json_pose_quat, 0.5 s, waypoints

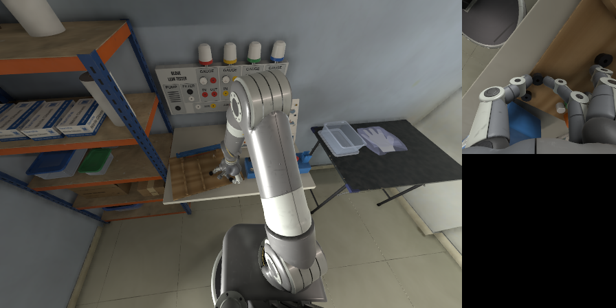R 469 167 873, 0 1 -100, 63 78 1, 20, tips 0 -25 175, 30 102 173, 0 18 177, -30 107 171. Base. Camera 15 158 1683, 61 1 -79, 2 -100 0
{"arm": {"position": [0.469, 0.167, 0.873], "rotation": [0.001, -0.334, -0.943, -0.005], "gripper": 0.020, "thumb": [0.000, -0.025, 0.175], "index": [0.030, 0.102, 0.173], "middle": [0.000, 0.018, 0.177], "ring": [-0.030, 0.107, 0.171]}, "base": [0.000, 0.000, 0.000]}

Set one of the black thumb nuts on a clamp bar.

{"arm": {"position": [0.478, 0.143, 0.910], "rotation": [0.001, -0.255, -0.967, -0.005], "gripper": 0.005, "thumb": [0.000, -0.021, 0.175], "index": [0.030, 0.106, 0.171], "middle": [0.000, 0.013, 0.175], "ring": [-0.030, 0.114, 0.166]}}
